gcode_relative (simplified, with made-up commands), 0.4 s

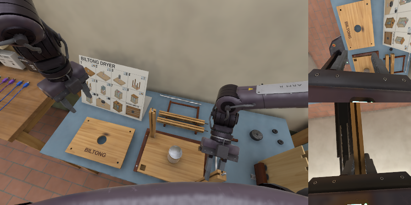R 182 -202 225, -81 30 -50, -35 -94 1, 24. L 415 219 373, -1 0 -100, 82 -57 -1, 59. Base. Head -4 54. Camera 128 -5 743, 58 -4 -81, -7 -100 0

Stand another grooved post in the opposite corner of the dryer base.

T1 G91 G1 X0.6 Y-1.4 Z-10.0 A0.0 B0.0 C0.0 S0.0
